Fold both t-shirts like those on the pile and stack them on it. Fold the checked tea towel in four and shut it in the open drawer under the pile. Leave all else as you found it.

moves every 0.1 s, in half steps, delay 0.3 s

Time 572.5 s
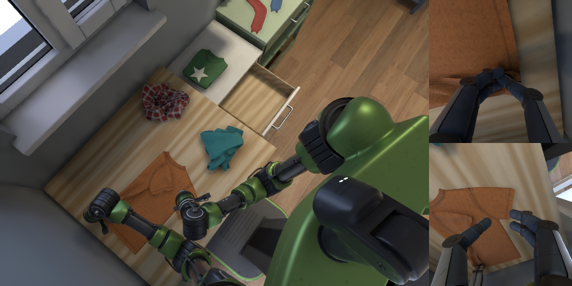C574 R481760259497600499543501410030t500476645i512523647m488523647e558743281 L398784254500600500408500460000t500503645i512497647m488500645e486742215

L509486492
L511488491
L512492490
L514494492
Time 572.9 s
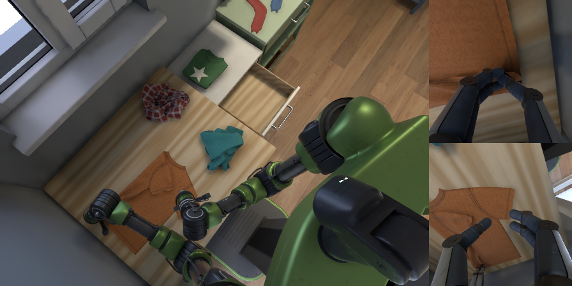C574 R481760259497600499543501410030t500476645i512523647m488523647e558743281 L399781253500600500408500460000t500503645i512497647m488500645e487742215

L514494489
L512494490
L510496494
hold
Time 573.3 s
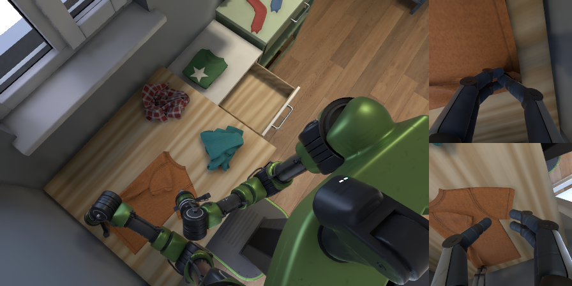C574 R481760259497600499543501410030t500476645i512523647m488523647e558743281 L401780251500600500408500460000t500503645i512497647m488500645e489742213

hold
L502498499
hold
hold
L504498495500494500500
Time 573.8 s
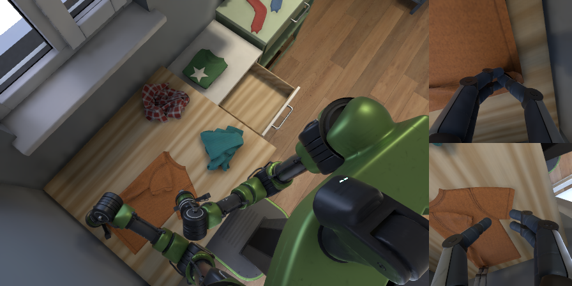C574 R481760259497600499543501410030t500476645i512523647m488523647e558743281 L402780250500600500408500460000t500503645i512497647m488500645e490743213

L505500490500486500500
L505500485500482500500
L507502484500480500500
L507500484498480501500
L507502484498480501500
